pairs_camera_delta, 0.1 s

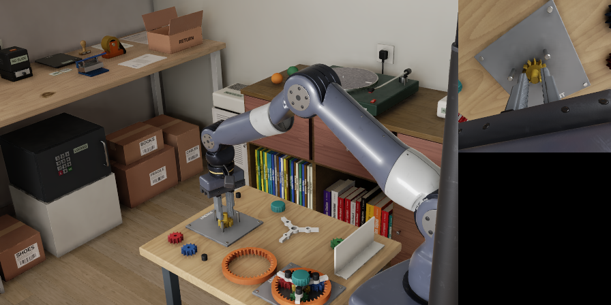R -11 161 1602, 7 90 43, -85 28 -45, 21. Base. Camera 1670, -7 -90 -43

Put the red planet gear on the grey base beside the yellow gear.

position x=-14 y=-15 z=-13 rotation rx=+0.1 ry=-0.6 rz=+0.2 grip=+37 | base forward=+0 left=+0 turn_left=+0.0
